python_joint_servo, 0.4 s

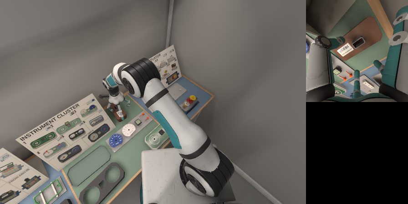R joints -37 56 80 0 44 93, 559 377 942, 0 0 -100, 55 -84 0, 102, tips 0 -59 147, 112 -37 130, 35 48 147, -35 48 146, -113 -37 129. Torso joints 829. Camera 14 183 1763, 56 -5 -83, -9 -100 0
arm.servo_j([-0.644, 0.979, 1.398, 0.008, 0.762, 1.626])
arm.gripper.move(0.102)
arm.move_thumb(0.000, -0.059, 0.147)
arm.move_index(0.112, -0.037, 0.130)
arm.move_middle(0.035, 0.048, 0.147)
arm.move_ring(-0.035, 0.048, 0.146)
arm.move_little(-0.113, -0.037, 0.129)
torso.move(0.829)

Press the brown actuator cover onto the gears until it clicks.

arm.servo_j([-0.673, 1.074, 1.340, 0.008, 0.723, 1.655])
arm.gripper.move(0.103)
arm.move_index(0.112, -0.037, 0.129)
arm.move_little(-0.112, -0.037, 0.129)
